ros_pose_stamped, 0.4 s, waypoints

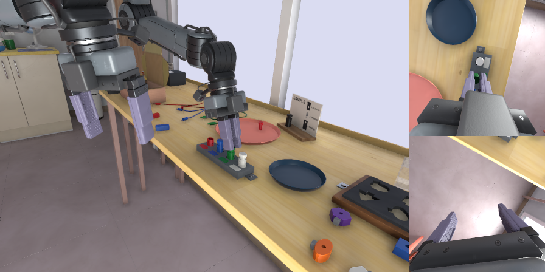R 387 40 164, 2 12 -99, 82 56 9, 94. L 354 311 57, 34 0 -94, 0 -100 0, 14. Base. Camera 752 -43 312, -75 52 -41, 56 83 1
right_pose: {position: {x: 0.3868, y: 0.0402, z: 0.1638}, orientation: {x: -0.463, y: -0.884, z: -0.058, w: 0.019}}
right_gripper: {position: 0.0940}
left_pose: {position: {x: 0.3543, y: 0.3114, z: 0.0571}, orientation: {x: -0.985, y: -0.002, z: -0.171, w: 0.000}}
left_gripper: {position: 0.0143}
base: {forward: 0.0000, left: 0.0000, turn_left: 0.000}

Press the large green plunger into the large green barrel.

right_pose: {position: {x: 0.3856, y: 0.0391, z: 0.1638}, orientation: {x: -0.463, y: -0.884, z: -0.058, w: 0.019}}
left_pose: {position: {x: 0.3488, y: 0.3099, z: 0.0381}, orientation: {x: -0.986, y: -0.003, z: -0.164, w: 0.001}}
left_gripper: {position: 0.0000}
base: {forward: -0.0001, left: 0.0001, turn_left: 0.000}
